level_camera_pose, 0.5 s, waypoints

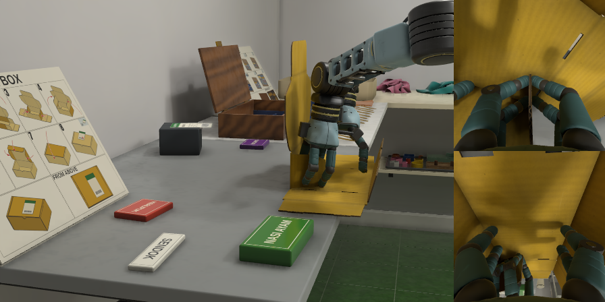R 251 304 1383, -10 95 -29, 96 1 -30, 97, tips 18 -57 131, 19 56 131, -19 55 132, -19 -55 132. L 182 321 1301, -16 99 -2, 17 1 -99, 0, tips 18 8 127, 19 -5 127, -19 -4 126, -19 9 127. Base. Camera 1139, 0 19 98, 100 1 0
R563576596490595471596501470097t500500500i500500500m500500500r500500500 L546580575484599498517501401000t500500500i500500500m500500500r500500500 B500500500

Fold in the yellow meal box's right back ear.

R571576627491595470596500472100i500501500m500503499r500497499 L545583576484599498516501401000t500487494i500521487m500519488r500478488
